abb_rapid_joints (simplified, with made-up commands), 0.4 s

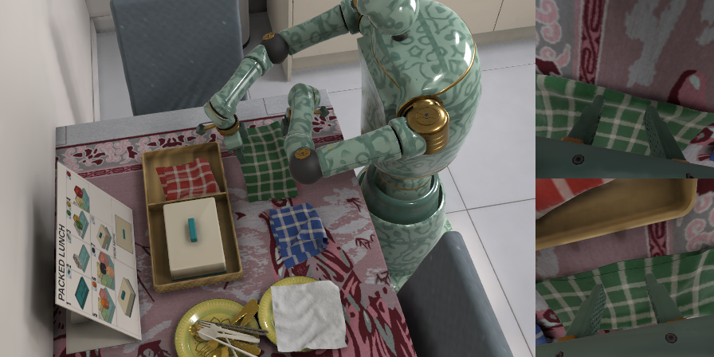R joints 79 8 -73 64 119 -124 -83, 531 -40 57, -24 2 -97, 0 -100 -2, 49. L joints 90 6 -102 111 -147 103 77, 378 -33 56, 17 0 -98, 0 100 0, 49. Torso joints 249. Base. Camera 675 1277 1629, -10 -61 -79, -98 19 -1
T_ROB_R: MoveAbsJ [78.8,7.6,-72.9,63.9,118.5,-123.7,-83.4], v10, fine, tool0;
T_ROB_R: g_MoveTo 48.9;
T_ROB_L: MoveAbsJ [90.3,6.2,-102.0,111.1,-147.0,102.6,76.5], v10, fine, tool0;
T_ROB_L: g_MoveTo 48.9;
Set_torso [248.7];
Set_base [0.0,0.0,0.0];

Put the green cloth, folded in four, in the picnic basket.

T_ROB_R: MoveAbsJ [77.9,7.5,-72.8,63.8,117.2,-122.8,-84.0], v20, fine, tool0;
T_ROB_L: MoveAbsJ [89.4,6.0,-102.4,110.0,-147.5,101.8,76.3], v20, fine, tool0;
Set_base [0.0,-0.2,0.0];
